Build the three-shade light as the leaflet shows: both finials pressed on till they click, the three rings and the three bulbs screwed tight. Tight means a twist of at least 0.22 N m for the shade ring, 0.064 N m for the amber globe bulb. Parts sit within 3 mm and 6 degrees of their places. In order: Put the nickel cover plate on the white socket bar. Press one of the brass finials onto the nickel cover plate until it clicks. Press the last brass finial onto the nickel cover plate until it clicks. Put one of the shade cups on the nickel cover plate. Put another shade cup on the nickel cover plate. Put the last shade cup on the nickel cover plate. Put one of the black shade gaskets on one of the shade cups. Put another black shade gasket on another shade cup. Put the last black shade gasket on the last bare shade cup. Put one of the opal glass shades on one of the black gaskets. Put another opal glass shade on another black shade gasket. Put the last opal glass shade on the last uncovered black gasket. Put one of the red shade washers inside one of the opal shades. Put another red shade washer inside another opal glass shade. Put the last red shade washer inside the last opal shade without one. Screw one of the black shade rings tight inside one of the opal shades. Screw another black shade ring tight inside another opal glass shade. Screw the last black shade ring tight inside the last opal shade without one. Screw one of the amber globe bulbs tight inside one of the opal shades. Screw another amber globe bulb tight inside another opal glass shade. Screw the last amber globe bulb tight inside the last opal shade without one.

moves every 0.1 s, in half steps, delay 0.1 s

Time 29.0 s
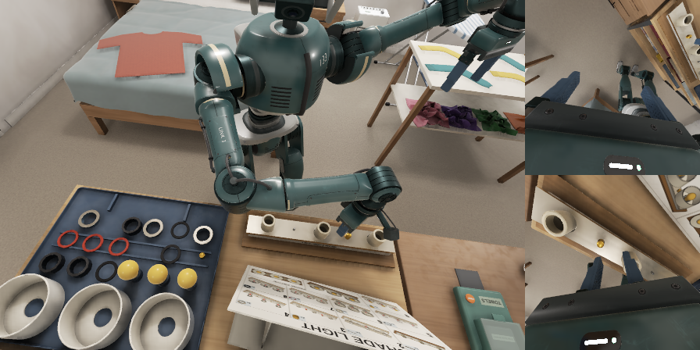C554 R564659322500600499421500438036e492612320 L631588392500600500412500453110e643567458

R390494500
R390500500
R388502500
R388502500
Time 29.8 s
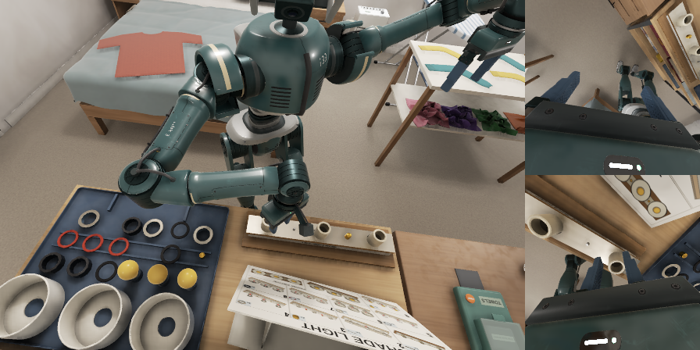C554 R517657321500600499421499438036e446612322 L631588392500600500412500453110e643567458

R391500492
R391500490502500502500
R393502486502500502500
R394500476
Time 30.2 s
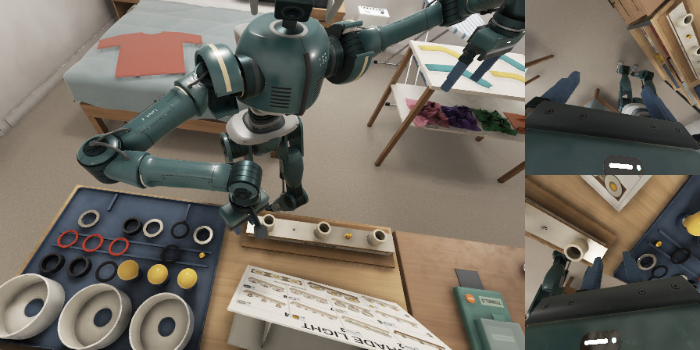C554 R494657319500600499422500438036e423608334 L631588392500600500412500453110e643567458

R397502466
R406514455
R420530450502500500500
R447550462
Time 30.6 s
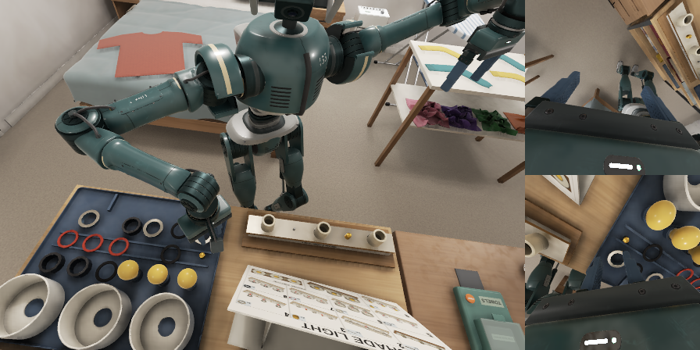C554 R473659311500600500422500438036e409603348 L631588392500600500412500453110e643567458

R472564480
R491556493498500500500
R498538498
R502518502
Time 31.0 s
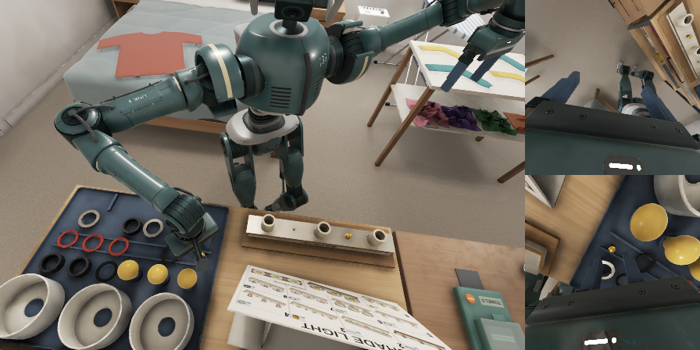C554 R467670307500600500422500438036e407603351 L631588392500600500412500453110e643567458

hold
hold
hold
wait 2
R500512498
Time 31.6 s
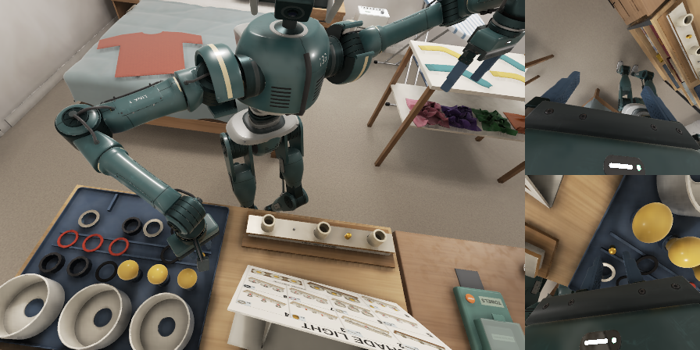C554 R467672307500600500422500438036e407603350 L631588392500600500412500453110e643567458

R500526498
R500536500
R500536500
R500530500
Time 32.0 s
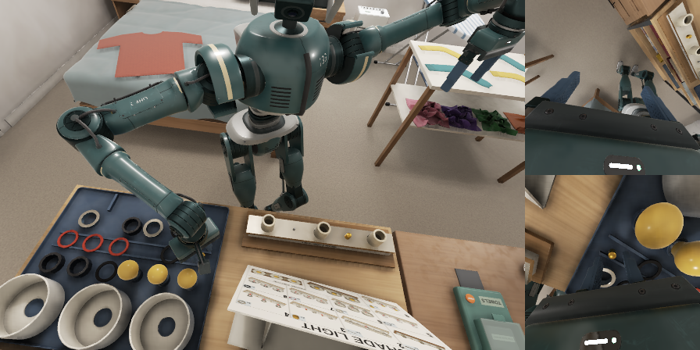C554 R467677307500600500422500438036e408604350 L631588392500600500412500453110e643567458

R500520500
R500510500
hold
hold
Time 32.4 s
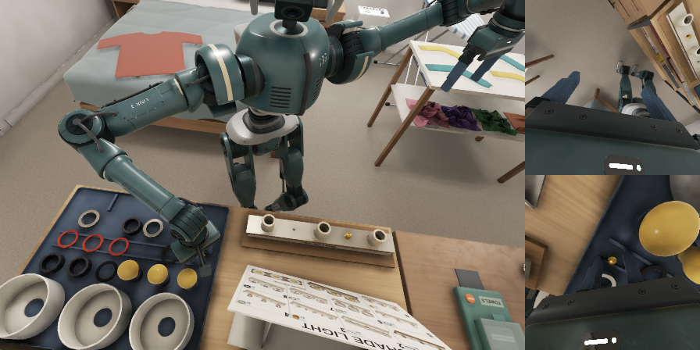C554 R467681307500600500422500438036e409605349 L631588392500600500412500453110e643567458

hold
R500500500500500500471
hold
hold
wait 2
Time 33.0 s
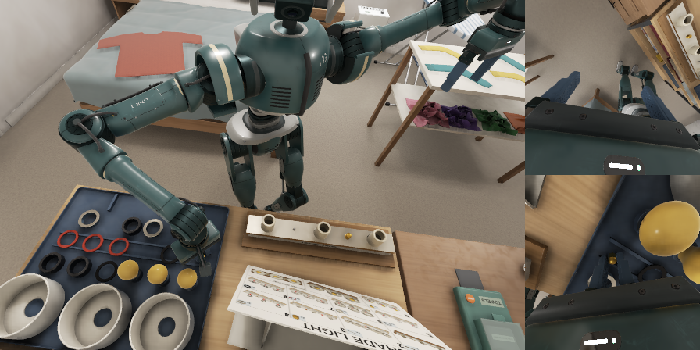C554 R467681307500600500422500438016e409605349 L631588392500600500412500453110e643567458

hold
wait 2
R500482500
R500462500
R500436500
